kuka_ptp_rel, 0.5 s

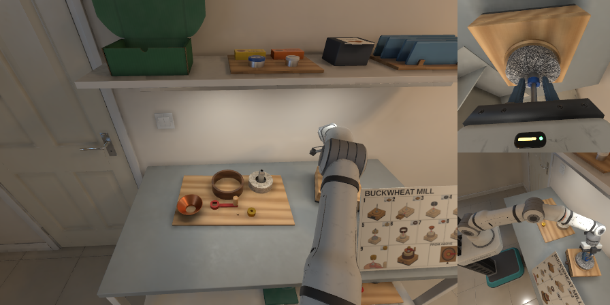R joints 24 64 51 -32 66 -81, 690 -394 131, -16 -46 -87, 95 -32 0, 36. Torso joints 598. Base. Camera 11 147 784, 79 -3 -61, -3 -100 0

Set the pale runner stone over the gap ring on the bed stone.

PTP_REL {A1 -0.45, A2 -0.77, A3 -0.13, A4 0.23, A5 0.97, A6 -0.13}
GRIP(42.2)
